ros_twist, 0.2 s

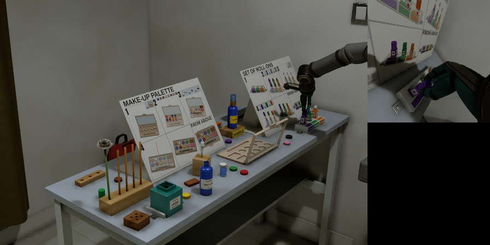R 526 -56 88, 0 1 -100, 24 -97 -1, 13, tips 12 26 104, 18 52 105, 3 52 105. Base. Camera -367 1739 739, 62 -70 -34, -75 -67 0

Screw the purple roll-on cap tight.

twist: {linear: {x: -0.002, y: 0.002, z: 0.001}, angular: {x: -0.01, y: 0.01, z: -1.48}}
gripper: {position: 0.000}
thumb: {thumb_x: 0.000, thumb_y: 0.000, thumb_z: 0.000}
index: {index_x: 0.000, index_y: 0.000, index_z: 0.000}
middle: {middle_x: 0.000, middle_y: 0.000, middle_z: 0.000}
cmd_vel: {linear: {x: 0.000, y: 0.000}, angular: {z: 0.00}}
